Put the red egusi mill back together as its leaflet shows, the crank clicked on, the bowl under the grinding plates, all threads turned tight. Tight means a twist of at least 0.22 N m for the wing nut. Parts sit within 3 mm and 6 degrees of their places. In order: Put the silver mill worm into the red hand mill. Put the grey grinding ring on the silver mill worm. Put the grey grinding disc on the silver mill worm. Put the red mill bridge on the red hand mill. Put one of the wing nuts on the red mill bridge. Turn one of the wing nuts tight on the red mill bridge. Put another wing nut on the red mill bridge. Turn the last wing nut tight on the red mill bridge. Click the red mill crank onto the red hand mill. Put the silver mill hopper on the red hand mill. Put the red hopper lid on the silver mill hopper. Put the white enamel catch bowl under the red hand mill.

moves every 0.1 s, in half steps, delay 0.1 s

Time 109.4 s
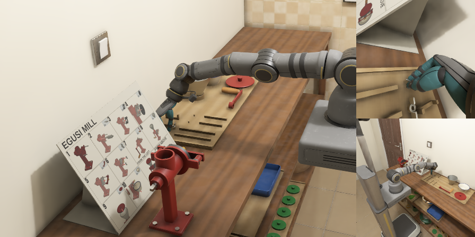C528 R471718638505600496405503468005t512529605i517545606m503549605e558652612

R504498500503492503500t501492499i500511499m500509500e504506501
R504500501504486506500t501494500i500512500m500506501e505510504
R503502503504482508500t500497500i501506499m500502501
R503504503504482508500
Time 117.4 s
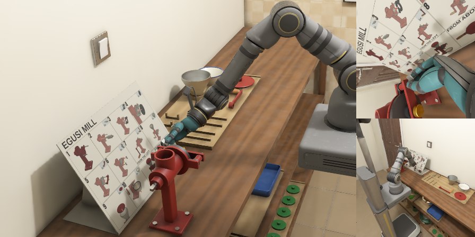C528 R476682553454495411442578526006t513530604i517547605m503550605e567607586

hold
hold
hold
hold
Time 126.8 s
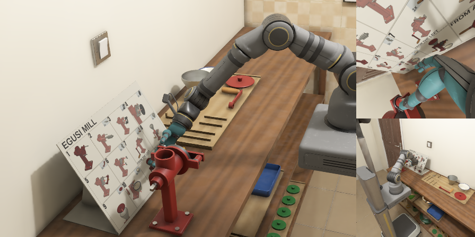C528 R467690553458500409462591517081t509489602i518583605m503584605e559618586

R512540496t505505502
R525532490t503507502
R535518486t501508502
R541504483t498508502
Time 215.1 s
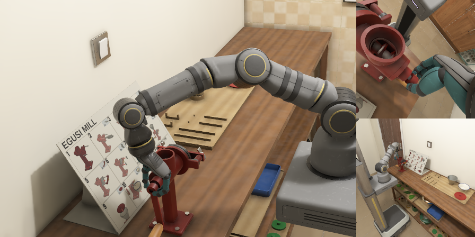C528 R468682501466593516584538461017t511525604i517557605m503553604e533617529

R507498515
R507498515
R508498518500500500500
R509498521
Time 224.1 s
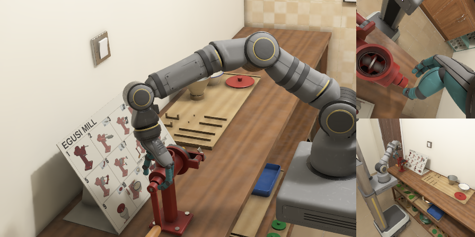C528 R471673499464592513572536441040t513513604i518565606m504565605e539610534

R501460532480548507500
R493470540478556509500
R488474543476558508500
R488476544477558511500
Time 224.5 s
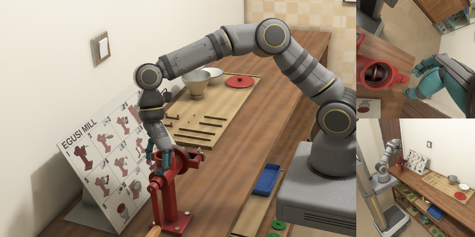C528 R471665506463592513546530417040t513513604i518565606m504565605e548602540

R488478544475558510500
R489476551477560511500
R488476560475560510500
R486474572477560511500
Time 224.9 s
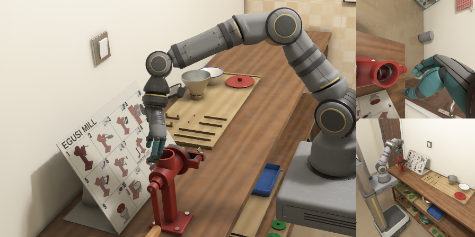C528 R468661514462592513511519402040t513513604i518565606m504565605e556597543

R485476580475560510500
R485476586477560511500
R488478589477558511500
R492482595477558511500
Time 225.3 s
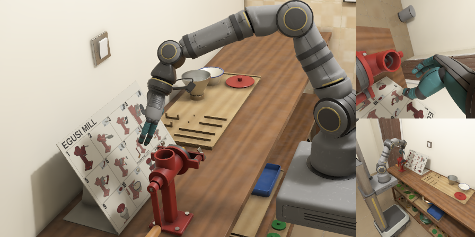C528 R466657527461591514479506402040t513513604i518565606m504565605e562594545

R496490601477558511500
R500498607477560511500
R503506610477560511500
R506510614477560511500
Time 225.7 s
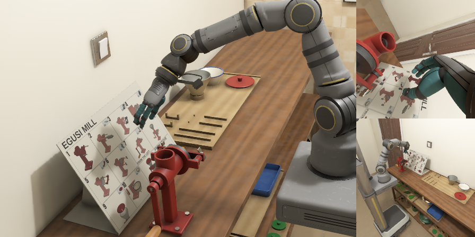C528 R465656547461591515442488419040t513513604i518565606m504565605e570592548

R508514616477560511500
R508516621477560511500
R509518625477560511500
R510520632477560511500
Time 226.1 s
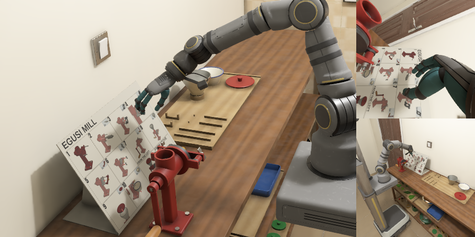C528 R466658565461591516421475444040t513513604i518565606m504565605e573592551

R513522635477558511500
R517528637477558511500
R521534636477558511500
R527546632478556509500
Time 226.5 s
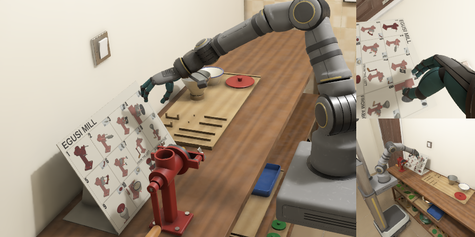C528 R469664591461591517408463484040t513513604i518565606m504565605e576597561

R533558628479554509500
R541574618482550508500
R546582609482546508500
R547578597485540507500
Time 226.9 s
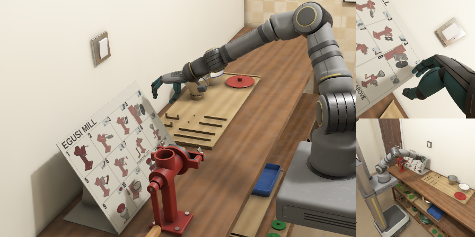C528 R475674610462591517410459514040t513513604i518565606m504565605e581606573

R542568582487534506500
R532552557492524505500e543594540
R522536538494516504500e528566523
R512520519e517538513
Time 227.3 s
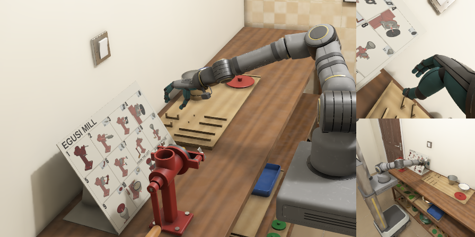C528 R483686624462591517416458536040t513513604i518565606m504565605e594630587

Re505514504
hold
hold
hold
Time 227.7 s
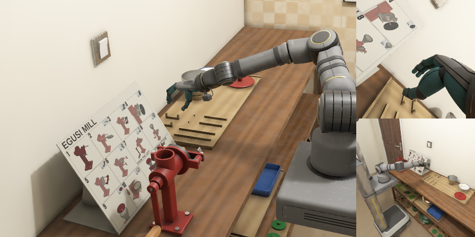C528 R483687626462591518417458537040t513513604i518565606m504565605e595632588

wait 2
R499500497
hold
R499500497
hold
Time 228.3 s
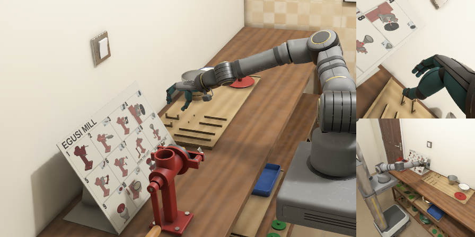C528 R483687625462591518417458537040t513513604i518565606m504565605e595632588

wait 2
B500497500
B500489500
B500478500
B500466499
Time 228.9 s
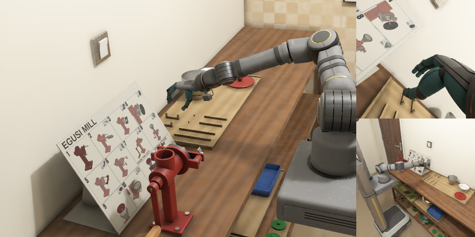C528 R484687628462591518417458537040t513513604i518565606m504565605e597632592

B499455499
B499446499
B499438499
B500433499
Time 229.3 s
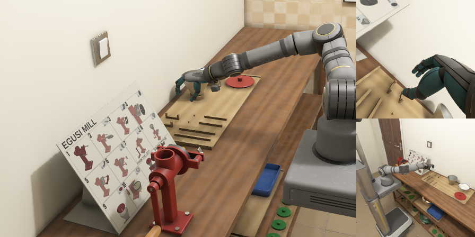C528 R494687648462591518417458537040t513513604i518565606m504565605e606632610

B500429499
B499428499
B499428499
B499431499
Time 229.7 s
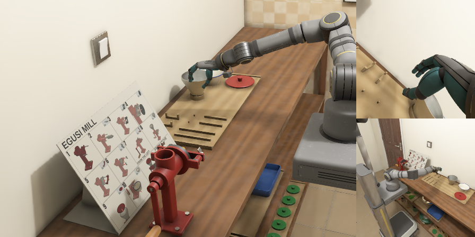C528 R504687671462591518417458537040t513513604i518565606m504565605e615632630

R498500499 B500436499
B499443499
B500451499
B500460499
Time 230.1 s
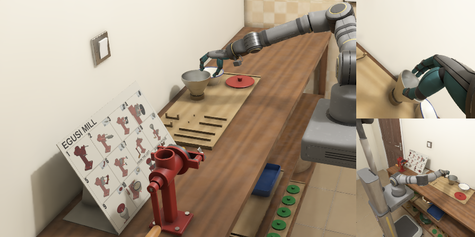C528 R517687697462591518417458537040t513513604i518565606m504565605e628632658

B500471500
B499482500
hold
hold
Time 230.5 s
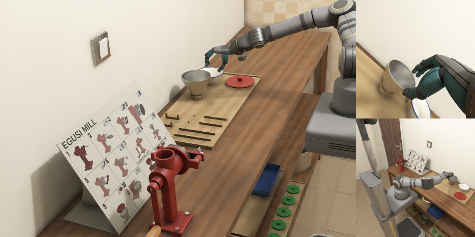C528 R520687704462591518417458537040t513513604i518565606m504565605e632632666

hold
hold
hold
R496508500t500504500i500494499m500496500
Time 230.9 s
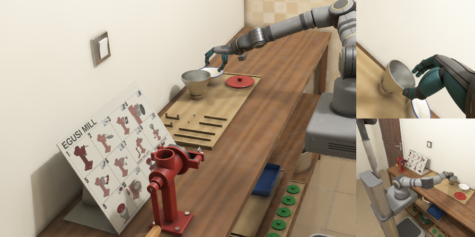C528 R520687704462591518417458537040t513513604i518565606m504565605e632632666

R490520498t500505500m500495500
R483536500i500494500
R480546501t500504500m500496500
R480554503t500503500i500498500m500499500
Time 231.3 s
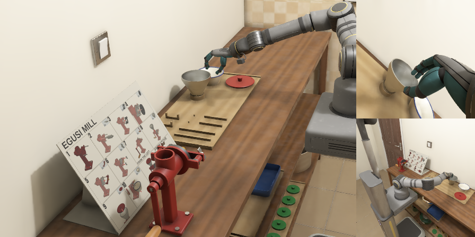C528 R518693704462591518417458537030t513518604i518559605m504560605e630637667

R484554503t501512498i500493498m500496499
R486546503499500502500t500501500i500499500m500499500
R490534503t500508498i500495499m500497499
R495520502t499496501i500504501m500501501e497526503
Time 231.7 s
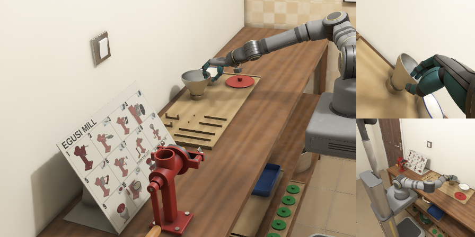C528 R515701704461591518418458538021t513523604i518556605m504558605e628645668

R497512501e497516501
R497506501i500504501e500510500
Re498506499
hold
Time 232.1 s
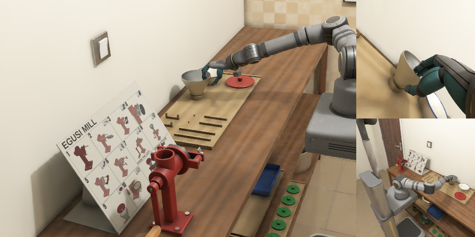C528 R515703705461591517418458538025t512521604i518559605m504559605e627647668

hold
hold
Rt500504500i500496500m500497500
Rt500506500i500494500m500494500
Ri500494500
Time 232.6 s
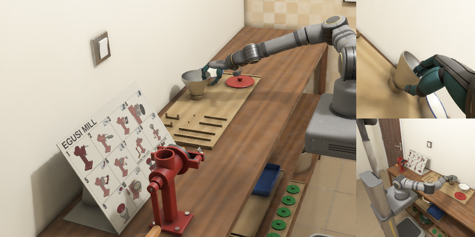C528 R515703705461591518418458538023t513522605i518557606m504558606e627647668

Rt500505500i500494500m500494500
Rt500504500i500494500m500494500
Rt500504500i500494500m500494500
Rt500505500i500493500m500494500
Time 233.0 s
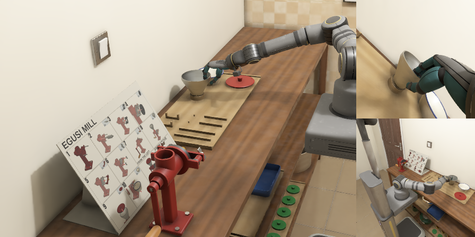C528 R515703705461591518418458538010t513528605i518550606m504550606e627647668

Rt500505500i500493500m500494500
Rt500505500i500494499m500494499
Rt500504499m500498499
R500500500t501511496i499493497m500497498
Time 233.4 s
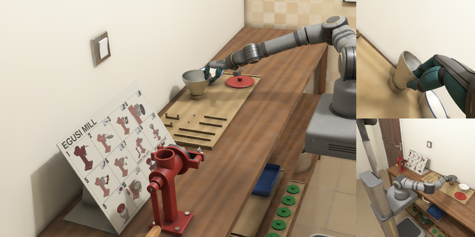C528 R515703705461591518418457538002t513530605i518544606m504545606e627647668

Rt502519492i499489495m500495497
Rt502520491i498488494m500494496
Rt502520491i498486494m500492496
Rt502519492
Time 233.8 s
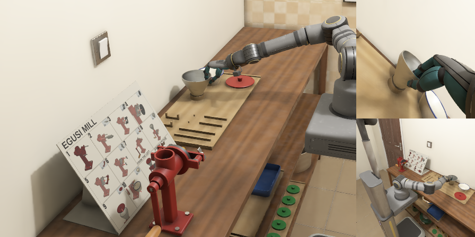C528 R515703705461590518418457538000t513533604i515544605m503545605e627647668

hold
hold
hold
hold
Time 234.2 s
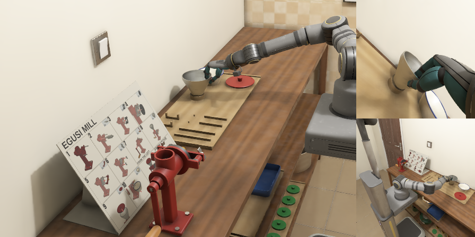C528 R515703705461590518418457538000t512532604i514544605m502545605e627647668

hold
hold
Rt501519492
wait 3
R500494500
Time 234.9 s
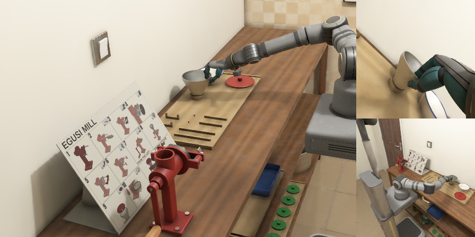C528 R515703705461590518418457538000t512532604i514544605m502545605e627647668

R500486500
R499466497
R499444491e504454495
R497422473500498500500t500519492i502485494m501493497e509444493
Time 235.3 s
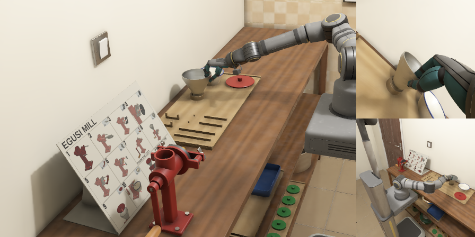C528 R514698704461591518418457538000t512532604i514544605m502545605e627643668

R495414451499498502500e514446490
R490416424501496503500e519458490
R488422401502496505500i498490495e520472493
R484428383502494505500t503520492i497493497m502492495e515484495
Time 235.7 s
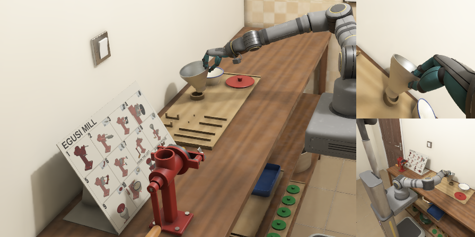C528 R513686695460590517417457536000t509531604i520541605m502546606e629636667

R483434376502496507500e507488498
R481440369502494507500e494490498
R481442369502494507500t506520492i499490496m500491495e485488499
R482448367502494505500e475488497
